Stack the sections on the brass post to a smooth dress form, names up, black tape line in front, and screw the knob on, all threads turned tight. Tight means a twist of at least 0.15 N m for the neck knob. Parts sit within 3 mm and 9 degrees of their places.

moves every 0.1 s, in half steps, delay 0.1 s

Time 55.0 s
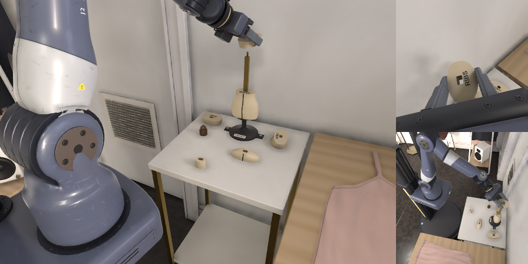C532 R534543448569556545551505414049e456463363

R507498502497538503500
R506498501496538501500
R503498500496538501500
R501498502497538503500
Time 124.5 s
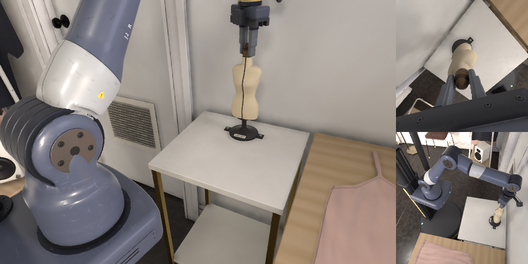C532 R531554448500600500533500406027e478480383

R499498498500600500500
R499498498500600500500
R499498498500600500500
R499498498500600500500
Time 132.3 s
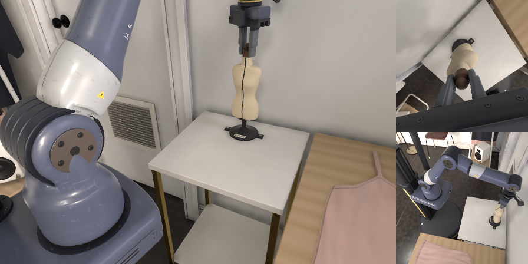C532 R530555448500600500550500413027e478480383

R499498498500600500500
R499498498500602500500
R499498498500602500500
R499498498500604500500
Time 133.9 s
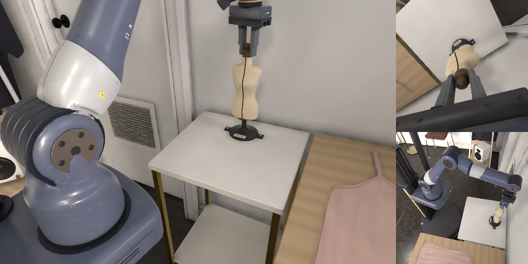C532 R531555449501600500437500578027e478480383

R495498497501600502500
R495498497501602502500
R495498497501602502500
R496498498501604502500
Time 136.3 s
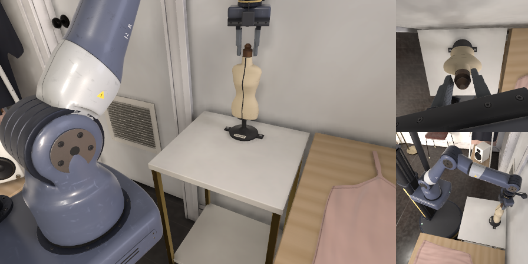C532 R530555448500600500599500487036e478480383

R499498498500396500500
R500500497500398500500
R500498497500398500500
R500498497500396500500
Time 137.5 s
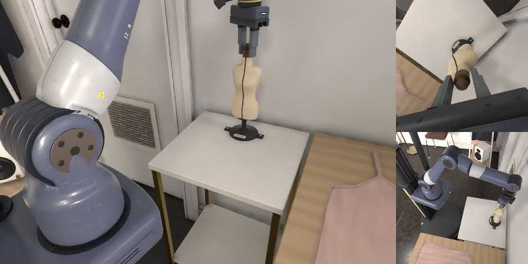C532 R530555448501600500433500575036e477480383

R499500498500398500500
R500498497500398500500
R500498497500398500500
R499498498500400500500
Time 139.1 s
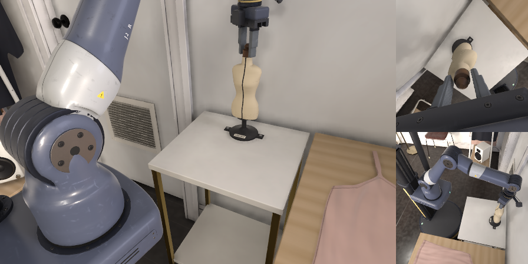C532 R530555448500600500555500416036e478480383

hold
R500498497500500500482
hold
hold
hold
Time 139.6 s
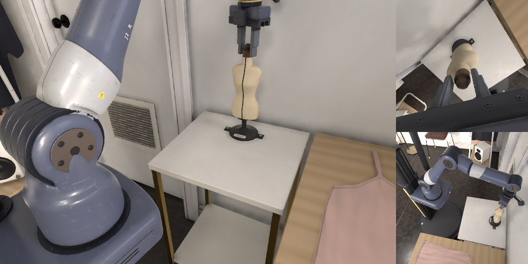C532 R530555448500600500562500422036e478480383

hold
hold
hold
hold
R499500498500508500500
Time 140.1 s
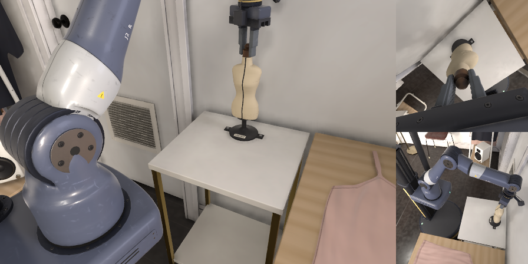C532 R531555448500600500562500422026e478480383

R499500498500544500500
R499500498500582500500
R499500498500598500500
R499500498500600500500
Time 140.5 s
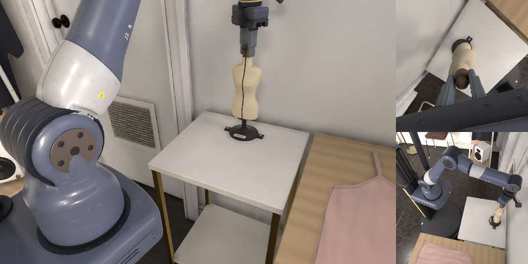C532 R531555448500600500524500403026e478480383

R499500498500600500500
R499500498500602500500
R499500498500602500500
R497500497500602500500
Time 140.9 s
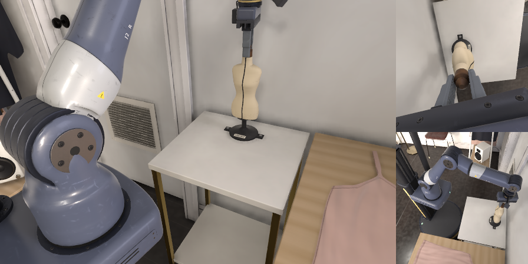C532 R531555448500600500459500409026e478480383

R497500497500602500500
R497500497500604500500
R497500497500604500500
R497500497500600500500
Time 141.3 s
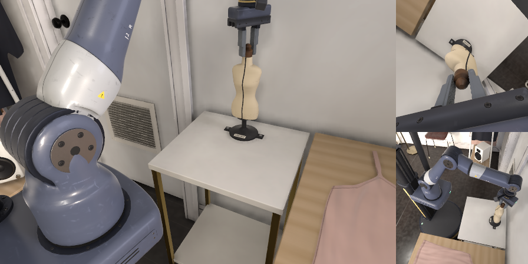C532 R531555449500600500406500465026e478480383

R497500497500602500500
R497500497500600500500
R497500497500600500500
R497500497500600500500
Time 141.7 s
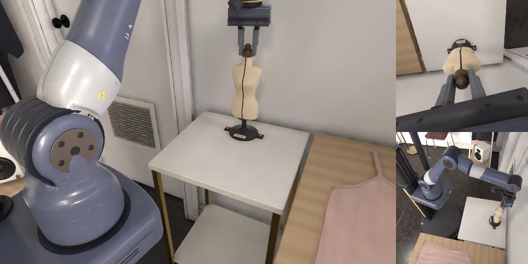C532 R531555449500600500413500549026e478480383

R497500497500600500500
R496500498500604500500
R496500498500604500500
R496500498500600500500
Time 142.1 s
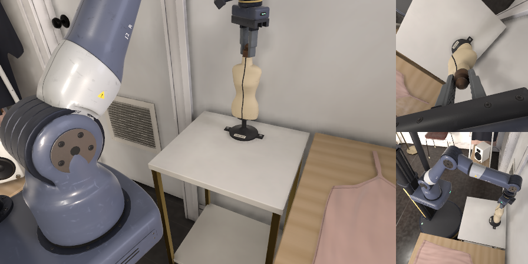C532 R531555448501600500472500596026e478480383

R496500498500602500500
R496500498500602500500
R496500498500602500500
R496500498500600500500
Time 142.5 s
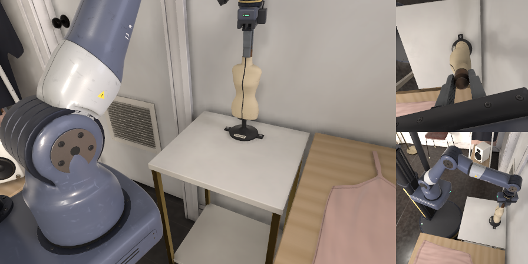C532 R531555448501600500547500588026e478480383

R496500498500600500500
R496500498500602500500
R496500498500604500500
R497500500500602500500
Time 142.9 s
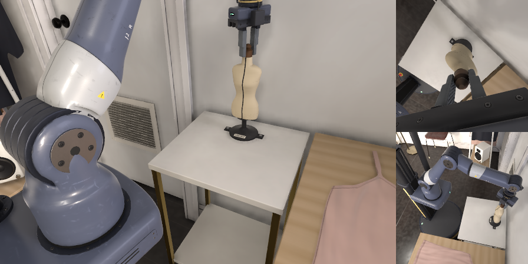C532 R531555448500600500596500529026e478480383

R497500500500600500500
R497500500500596500500
R497500500500560500500
R497500500502518499500
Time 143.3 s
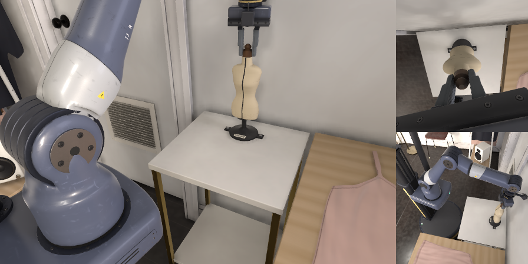C532 R531555448500600500593500464026e478480383

hold
R497500500500500500500
hold
hold
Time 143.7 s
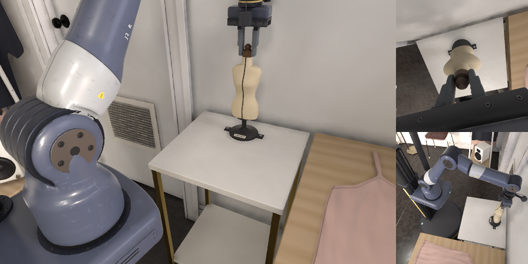C532 R531555448500600500590500456026e478480383

R497500500500498500510
hold
hold
hold
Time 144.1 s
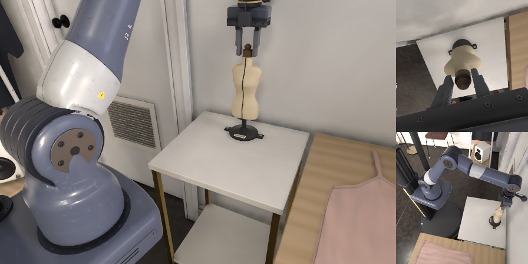C532 R530555449500600500590500457036e478480383

R500496497500492500500
R500496497500454500500
R500498497500412500500
R500500497500394500500
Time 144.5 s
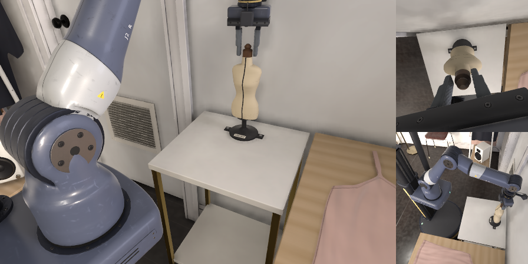C532 R530555448500600500598500480036e478480383

R499498498500394500500
R499498498500394500500
R499498498500390500500
R499498496501392502500
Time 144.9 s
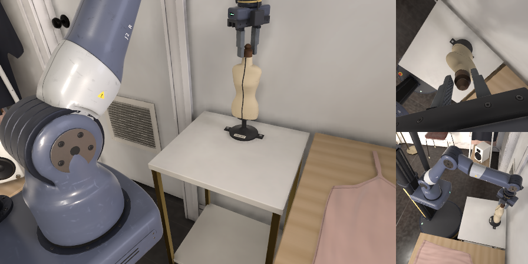C532 R530555449501600500574500567036e478480383

R499498496501394502500
R500498497502390499500
R499498498502390499500
R499498498500392500500
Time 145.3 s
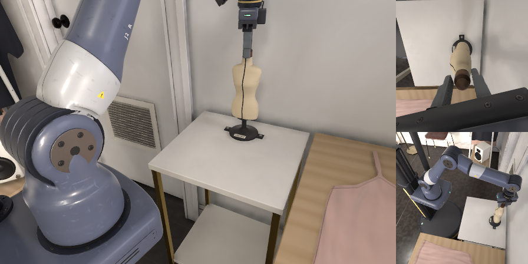C532 R530555448501600501502499600036e477480383

R500500497500390500500
R500500497500392500500
R499498498500392500500
R499498498500392500500
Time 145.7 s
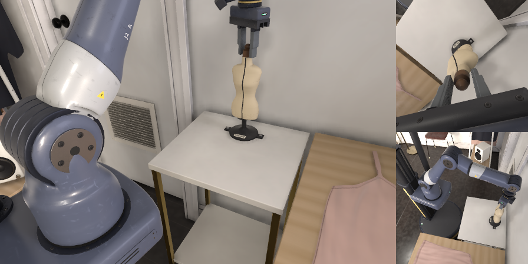C532 R530555448500600500428500569036e478480383

R499498498500392500500
R500498497500390500500
R500498497500392500500
R500498497502392499500
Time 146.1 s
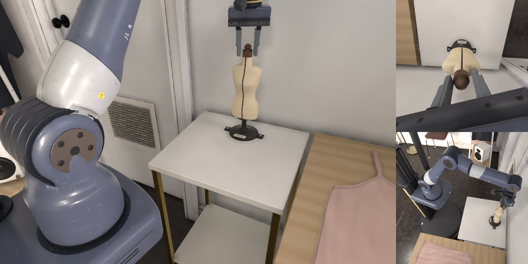C532 R530555448500600500400500504036e478480383

R499498498502390499500
R499498498500392500500
R499500498500392500500
R500500497500394500500
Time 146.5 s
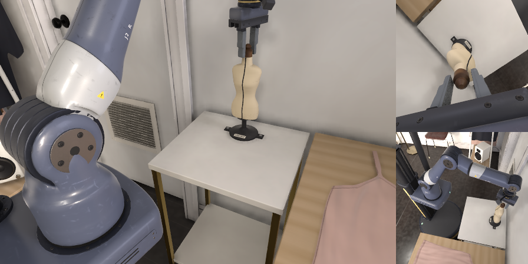C532 R530555449500600501438500422036e478480383

R499498496500394500500
R500498497502392499500
R499498498502390499500
R499498498500392500500
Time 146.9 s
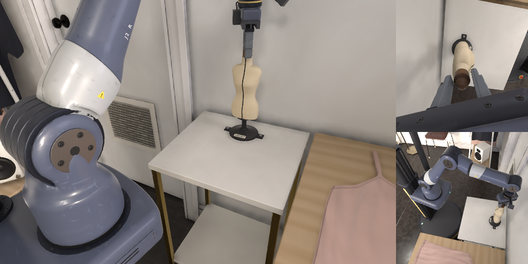C532 R530555448500600501515501401036e478480383

R499498498500398500500
R500498497500438500500
hold
hold
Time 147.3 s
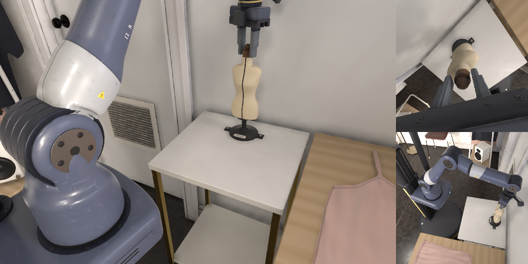C532 R530555448500600500560500420036e478480383

R499498498502500499482
hold
R497498497500500500500
hold
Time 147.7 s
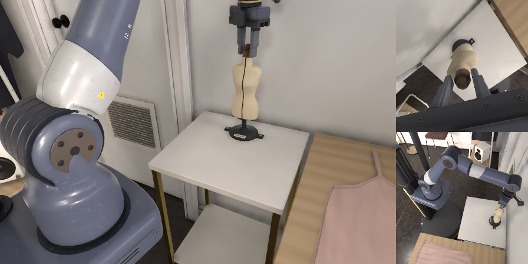C532 R530555448500600500560500420036e477480383

hold
hold
hold
hold
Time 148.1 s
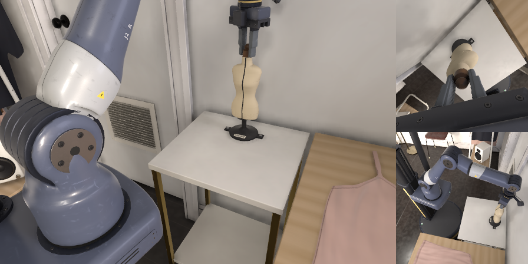C532 R530555448500600500560500420027e478480383

R500498500500508500500
R500498500500542500500
R500498500500580500500
R500498500500598500500
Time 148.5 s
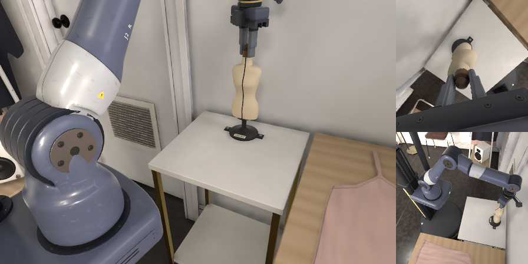C532 R530555448500600500541500409027e478480383

R499498498500604500500
R499498498500600500500
R499498498500602500500
R500498497500604500500
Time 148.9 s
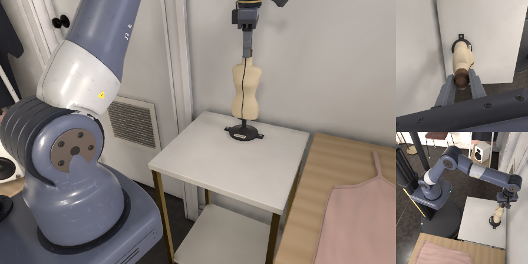C532 R530555448500600500465500406027e478480383

R500498497500600500500
R499498496500600500500
R499498496500600500500
R499498496500602500500
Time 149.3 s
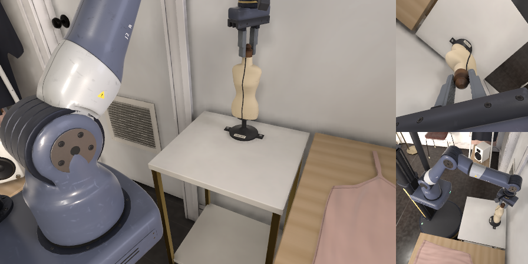C532 R531555449500600500410501457027e478480383

R499498496500600500500
R496498495500600500500
R496498495500602500500
R496498495500602500500
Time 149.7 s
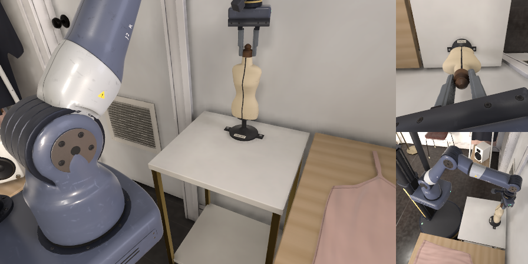C532 R531555449501600501409500541027e478480383

R496498495500600500500
R496498495498602501500
R495498497498602501500
R495498497500600500500
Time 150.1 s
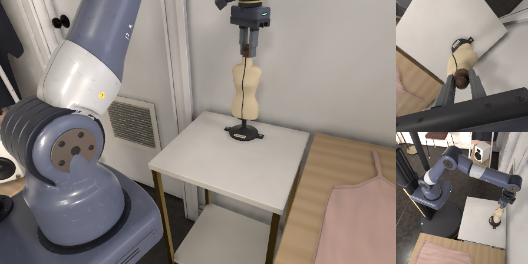C532 R531555449501600500454500589027e478480383

R495498497501602502500
R495498497501602502500
R495498497501602502500
R494498499501598502500
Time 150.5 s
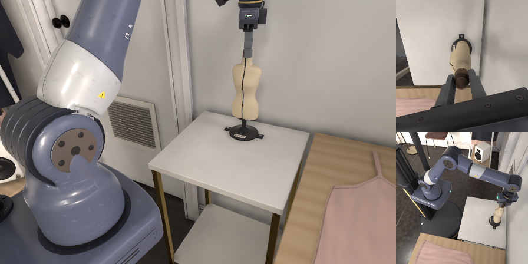C532 R531555448501600500529499596027e478480383

R494498499501602502500
R494498499501600502500
R494498499501592502500
R494498499501560502500
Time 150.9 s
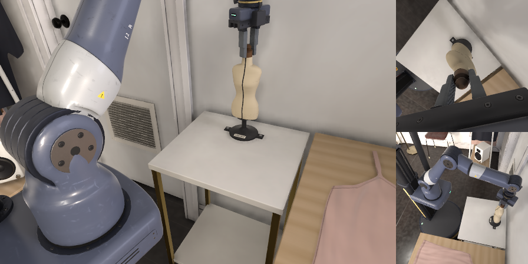C532 R531555448501600500587499549027e478480383

hold
hold
hold
R496500498500544500500
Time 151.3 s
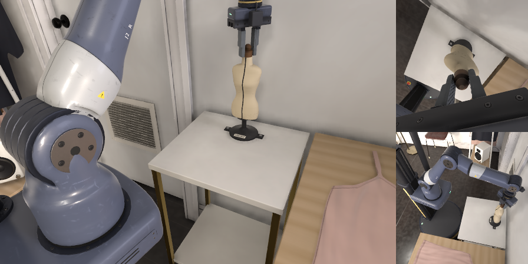C532 R531555448501600500594499533027e478480383

R496500498500580500500
R497500497500560500500
hold
hold
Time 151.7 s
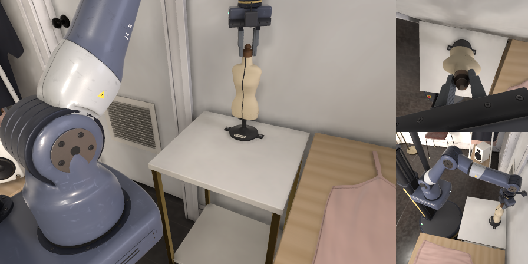C532 R531555448501600500600499496027e478480383

hold
R496498498500502503523
hold
hold
hold
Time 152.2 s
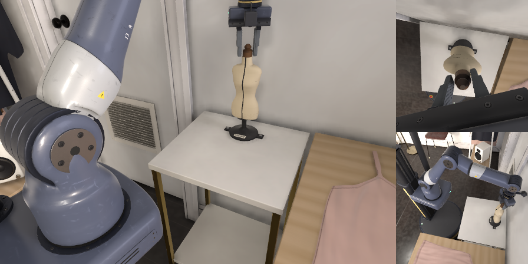C532 R530555448500600500600500495038e478480383

R500500497
hold
R500488497
R500470497
